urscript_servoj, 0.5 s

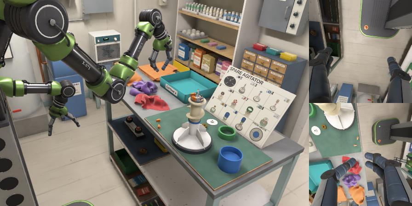R joints -23 33 105 -15 -104 -162, 589 -24 1207, -7 0 -100, -100 5 7, 21, tips 0 -19 145, 12 18 147, -12 19 147. L joints 0 -39 116 0 -111 0, 151 223 843, 10 0 -99, -99 0 -10, 126, tips 0 75 145, 12 -74 147, -12 -74 147. Torso joints 760. Base. Camera 4 -949 1645, 45 74 -50, 86 -50 3
servoj([-0.4080, 0.5739, 1.8275, -0.2701, -1.8148, -2.8323]) # right
rq_move(213) # right
set_thumb([0.000, -0.019, 0.145]) # right
set_index([0.012, 0.018, 0.147]) # right
set_middle([-0.012, 0.019, 0.147]) # right
servoj([-0.0035, -0.6801, 2.0250, 0.0020, -1.9402, 0.0033]) # left
rq_move(0) # left
set_thumb([0.000, 0.075, 0.145]) # left
set_index([0.012, -0.074, 0.147]) # left
set_middle([-0.012, -0.074, 0.147]) # left
set_torso([0.760])
set_base([0.000, 0.000, 0.0000])

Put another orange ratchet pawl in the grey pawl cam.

servoj([-0.3954, 0.5707, 1.8312, -0.2591, -1.8131, -2.8370]) # right
set_thumb([0.000, -0.020, 0.145]) # right
servoj([-0.0357, -0.6773, 2.0263, 0.0177, -1.9449, 0.0384]) # left
set_base([-0.031, 0.054, 0.0000])
